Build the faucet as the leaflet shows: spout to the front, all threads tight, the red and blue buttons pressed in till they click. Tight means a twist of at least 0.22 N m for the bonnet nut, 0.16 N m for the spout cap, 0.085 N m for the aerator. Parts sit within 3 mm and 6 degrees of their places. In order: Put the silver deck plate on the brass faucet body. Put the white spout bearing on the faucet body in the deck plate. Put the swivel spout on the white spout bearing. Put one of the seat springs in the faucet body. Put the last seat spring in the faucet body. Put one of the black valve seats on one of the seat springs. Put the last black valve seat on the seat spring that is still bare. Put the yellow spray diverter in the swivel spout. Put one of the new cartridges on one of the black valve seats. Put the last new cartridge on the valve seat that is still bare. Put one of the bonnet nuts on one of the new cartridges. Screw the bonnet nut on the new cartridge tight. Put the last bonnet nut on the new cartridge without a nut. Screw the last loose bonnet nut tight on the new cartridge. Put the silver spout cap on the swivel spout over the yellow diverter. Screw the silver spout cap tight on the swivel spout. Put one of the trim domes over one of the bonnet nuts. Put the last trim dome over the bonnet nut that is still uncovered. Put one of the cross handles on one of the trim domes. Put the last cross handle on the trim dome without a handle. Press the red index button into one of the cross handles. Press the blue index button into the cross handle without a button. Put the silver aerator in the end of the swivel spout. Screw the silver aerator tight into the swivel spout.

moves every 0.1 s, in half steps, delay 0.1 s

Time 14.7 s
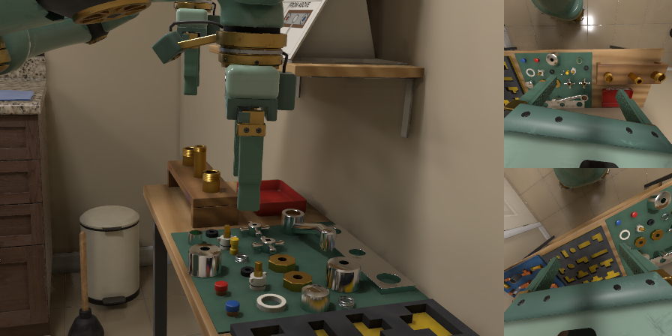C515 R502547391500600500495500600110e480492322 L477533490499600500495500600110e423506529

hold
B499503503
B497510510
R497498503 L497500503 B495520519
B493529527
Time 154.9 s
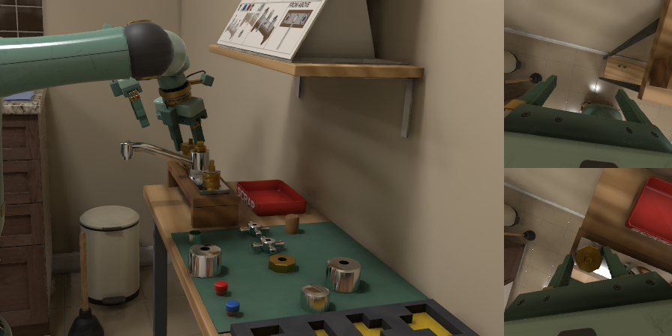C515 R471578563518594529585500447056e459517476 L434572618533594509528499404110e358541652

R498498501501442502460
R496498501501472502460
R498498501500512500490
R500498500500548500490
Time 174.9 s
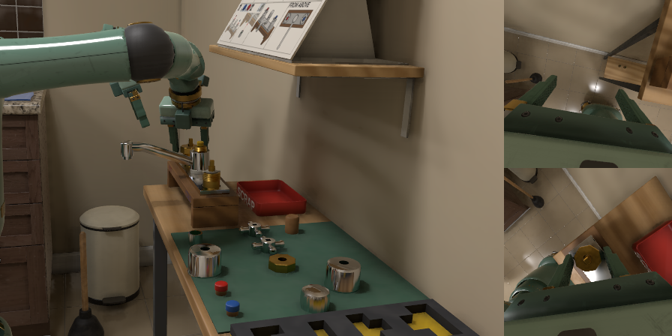C515 R471579563505594533600499490045e460517474 L434572618533594509528499404110e358541652

R500498500500500500490
R500498500500510500490
R502498499500534500490
R502500499500562500500
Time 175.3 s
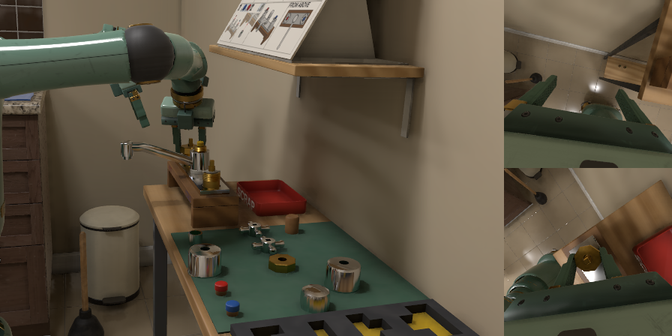C515 R471579563504594534600499491042e460518474 L434572618533594509528499404110e358541652

R503500497500588500500
R503500497499602498500
R505500496499608498500
R503500495499604498500
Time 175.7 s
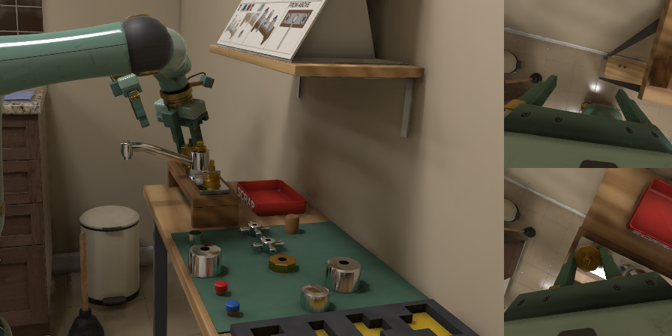C515 R472579563523594526576499435042e459514478 L434572618533594509528499404110e358541652

R503500495499592498500
R503498495499576498500
R503498495499556498500
R501498496499540498500
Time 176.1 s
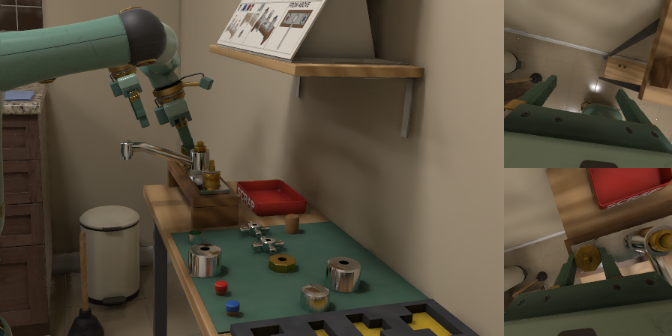C515 R472579562534594505515500401042e455512489 L434572618532594509528499404110e358541652

R501498496500534500500
R501498496500534500500
R501498496500534500500
R501498496500536500500
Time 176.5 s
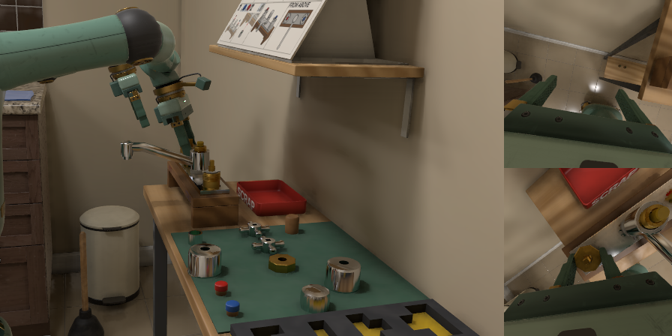C515 R472579562535594495487500401042e452512494 L434572618533594509528499404110e358541652

R501498496500536500500
R501498496500534500500
R501498496500534500500
R501498496500534500500
